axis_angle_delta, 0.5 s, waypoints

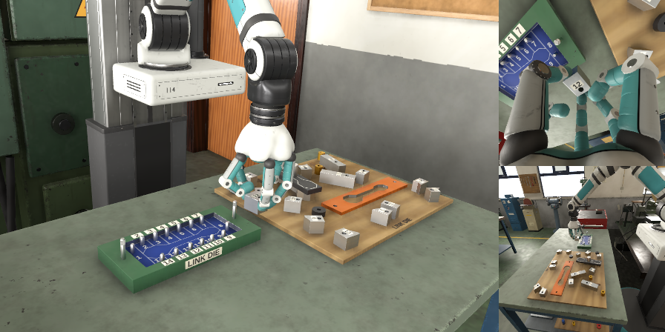R 626 -153 99, 0 0 -100, 100 5 0, 25, tips 0 -38 147, 26 -8 108, 7 9 147, -7 9 146, -25 -9 108. Base. Camera 1150 -684 457, -68 64 -36, 67 74 6

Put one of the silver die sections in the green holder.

position: -3.4 -11.6 -1.6; rotation: -0.17 0.14 -0.98 1.9; gripper: 1.0; thumb: 0.0 1.0 -0.3; index: 0.0 0.0 0.0; middle: -0.4 -0.7 -0.3; ring: 0.4 -0.7 -0.4; little: 0.0 0.0 0.0
base: 0.0 0.0 0.0
